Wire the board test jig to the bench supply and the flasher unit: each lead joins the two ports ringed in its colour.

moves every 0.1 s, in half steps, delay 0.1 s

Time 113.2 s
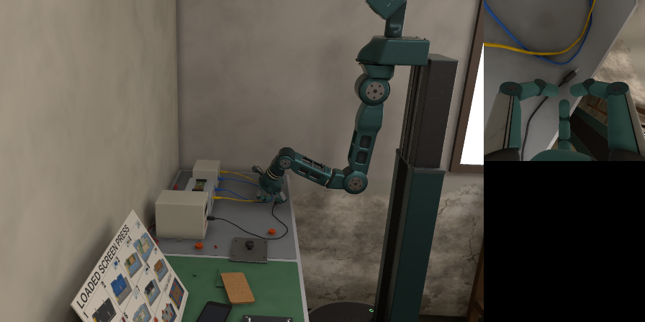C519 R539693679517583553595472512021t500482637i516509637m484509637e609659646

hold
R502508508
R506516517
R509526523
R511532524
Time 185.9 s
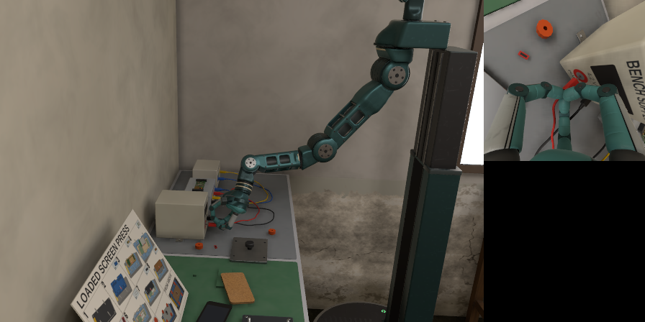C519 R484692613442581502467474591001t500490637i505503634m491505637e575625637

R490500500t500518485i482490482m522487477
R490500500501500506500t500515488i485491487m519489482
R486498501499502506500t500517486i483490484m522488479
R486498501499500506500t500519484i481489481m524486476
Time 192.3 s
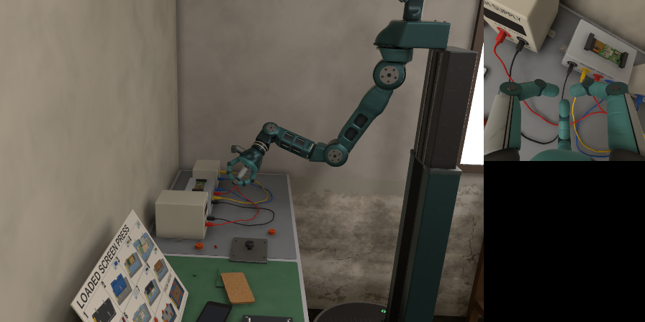C519 R497670659443582498510510599019t500482636i516509637m484509636e594636657

hold
R500500500
R500500500500500498500
R502500500
R504500499500500500500 B502500500
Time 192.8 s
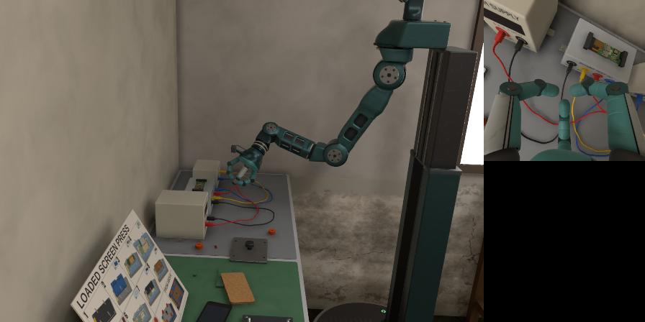C519 R498670659444583498510510599020t500482636i516509637m484509636e594636657

R506500499 B504500500
R508500500 B505500500
R510502500 B505500500
R514500499 B507500500
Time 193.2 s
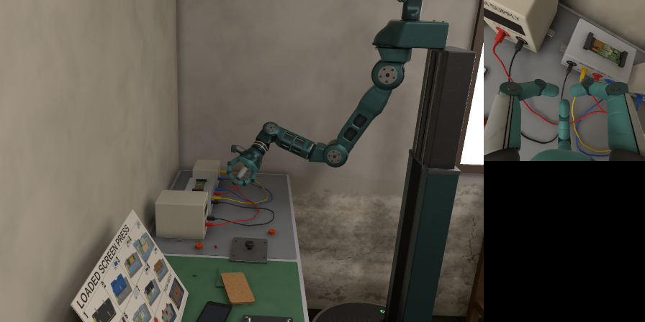C519 R498670659443582498510510599020t500482636i516509637m484509636e593637657

R516500499 B508500500
R516500499 B509500500
R518502498 B510500500
R522500499 B512500500
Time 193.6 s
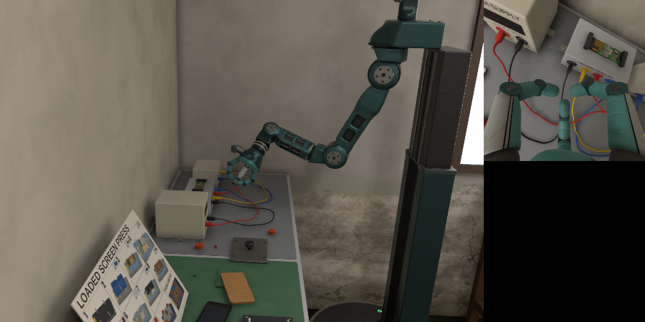C519 R498670659443582498510510599020t500482636i516509637m484509636e593638657

R524500499 B513500500
R526500498 B513500500
R526500498 B514500500
R528500498 B515500500
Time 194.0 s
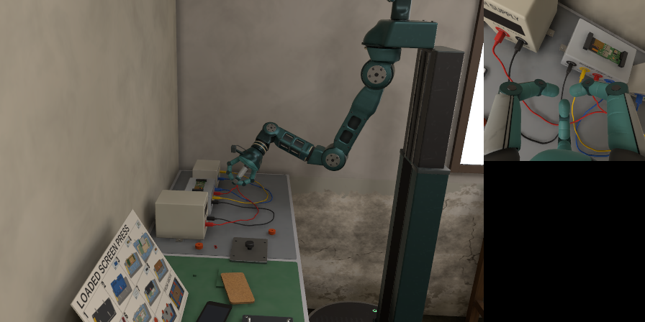C519 R497670659443582498510510599020t500482636i516509637m484509636e592640656

R530500498 B515500500
R530500498 B515500500
R530500498 B516500500
R532500497 B517500500
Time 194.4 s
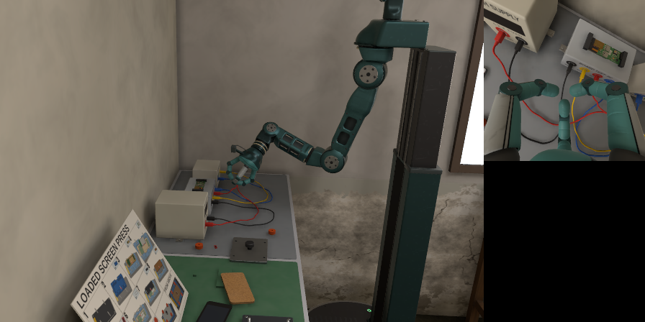C519 R497670659443582498510510599020t500482636i516509637m484509636e591642655

R532500497 B517500500
R532502497 B517500500
R535502499 B517500500
R535500499 B517500500
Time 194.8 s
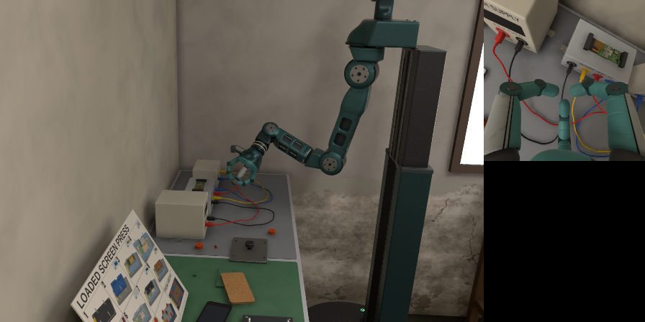C519 R497670659443582498510510599020t500482636i516509637m484509636e590643653

R534500497 B517500500
R532500497 B517500500
R531500500 B517500500
R530500498 B516500500
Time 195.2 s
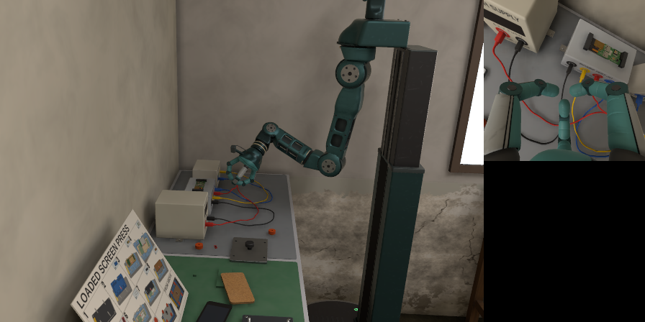C519 R497670659443582498510510599020t500482636i516509637m484509636e589644652

R530500498 B516500500
R530500498 B515500500
R528500498 B514500500
R526500498 B513500500
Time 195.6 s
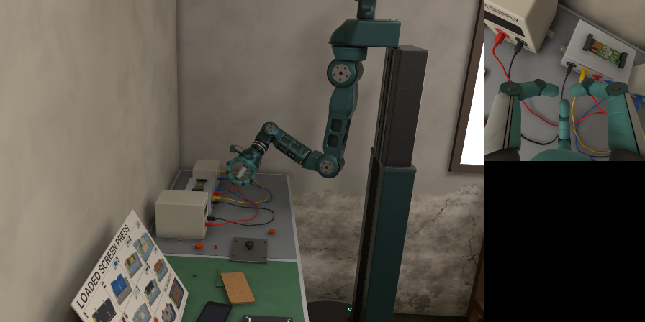C519 R497670659443582498510510599020t500482636i516509637m484509636e587645650

R524500499 B513500500
R522500499 B512500500
R518500500 B511500500
R518500498 B509500500
